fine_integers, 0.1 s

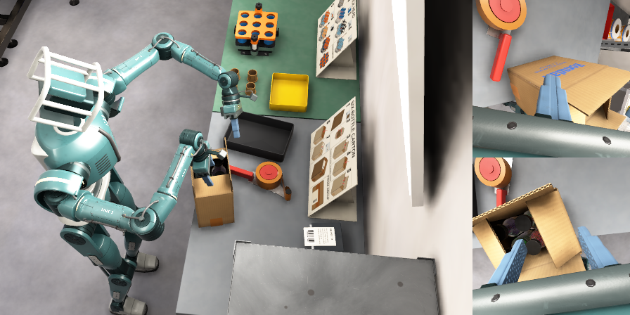R 487 -16 1170, 23 7 -97, 9 -100 -5, 71. L 552 209 1113, 20 -62 -76, -12 -79 61, 0. Base. Camera 727 -1040 2703, -8 58 -81, 99 12 -2
48720,-1613,117044,-30608,-1240,-3568,7135,55201,20894,111308,24587,-605,3057,0,0,0,0

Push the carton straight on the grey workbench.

48267,-3370,116077,-29693,-2538,-6066,3135,52849,23621,107425,25460,-676,5591,8,7,3,0
